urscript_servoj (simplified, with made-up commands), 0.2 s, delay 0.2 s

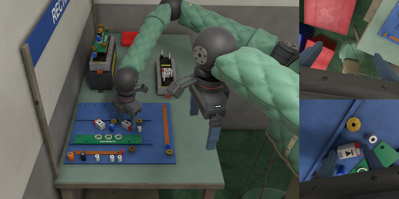R joints 107 48 -110 111 -82 79 22, 731 -211 33, 0 0 -100, -62 79 0, 56. L joints 135 50 -104 114 -56 97 -117, 607 209 368, 0 0 -100, 0 -100 0, 110. Torso joints 506. Base. Camera 853 729 876, -17 -77 -61, -98 21 2
right: servoj([1.8635, 0.8354, -1.9188, 1.9347, -1.4396, 1.3767, 0.3897])
right: rq_move(125)
left: servoj([2.3545, 0.8706, -1.8206, 1.9906, -0.9797, 1.7010, -2.0450])
left: rq_move(0)
set_torso([0.506])
set_base([0.000, 0.000, 0.0000])

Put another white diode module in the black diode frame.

right: servoj([1.8596, 0.8350, -1.9207, 1.9342, -1.4438, 1.3739, 0.3901])
left: servoj([2.3536, 0.8712, -1.8211, 1.9921, -0.9808, 1.6997, -2.0446])
set_torso([0.507])
set_base([0.000, 0.000, 0.0001])
